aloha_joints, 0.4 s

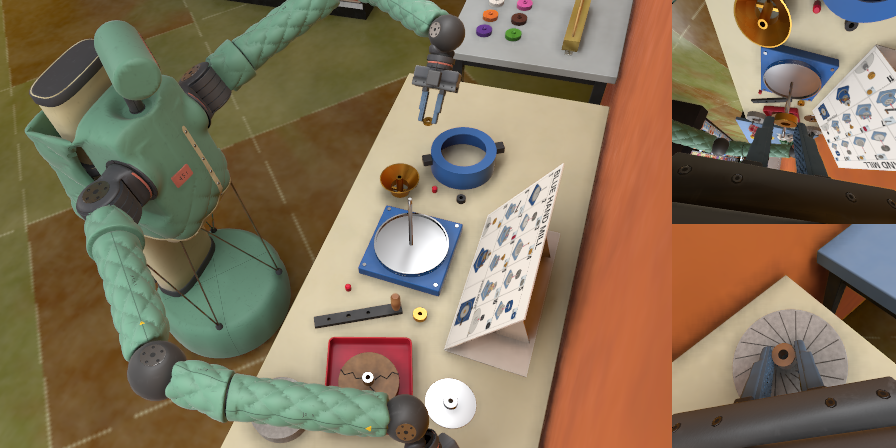R joints 100 43 -107 61 64 -55 -120, 1114 -549 48, 61 -34 -71, -49 -87 0, 25. L joints 118 55 -104 95 142 -69 125, 796 235 270, 1 -71 -71, 100 1 0, 25. Torso joints 445. Base. Camera 1124 -789 1288, -33 50 -80, 91 40 -12
[2.065, 0.960, -1.820, 1.654, 2.477, -1.204, 2.184, 0.22, 1.739, 0.744, -1.875, 1.059, 1.114, -0.967, -2.103, 0.23, 0.445, 0.000, 0.000, 0.000]

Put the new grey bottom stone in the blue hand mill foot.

[2.068, 0.962, -1.819, 1.657, 2.477, -1.204, 2.186, 0.00, 1.843, 0.762, -1.881, 1.169, 1.123, -1.063, -2.073, 0.00, 0.444, 0.000, 0.000, 0.000]
